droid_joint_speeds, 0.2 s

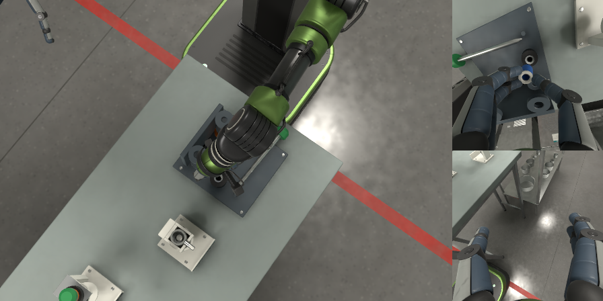R joints 37 8 78 58 -107 12, 546 -338 141, 70 36 -61, 47 -88 2, 126, tips 0 -75 146, 12 74 147, -12 74 147. L joints 4 0 96 22 -62 147, 525 214 106, -1 -2 -100, 90 -43 0, 14, tips 0 15 144, 12 -17 146, -12 -15 146. Torso joints 812. Base. Camera 690 358 1309, -17 -12 -98, -59 81 0

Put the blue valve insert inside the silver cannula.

[0.00, 0.00, 0.01, 0.00, 0.00, 0.00, 0.00, 0.000, 0.000, 0.000, 0.000, 0.000, 0.000, 0.000, 0.000, 0.000, 0.02, 0.43, -0.08, -0.04, -0.34, 0.12, 1.00, 0.000, 0.000, 0.000, 0.000, 0.000, 0.000, 0.000, 0.005, 0.000, 0.000, 0.000, 0.000, 0.00]
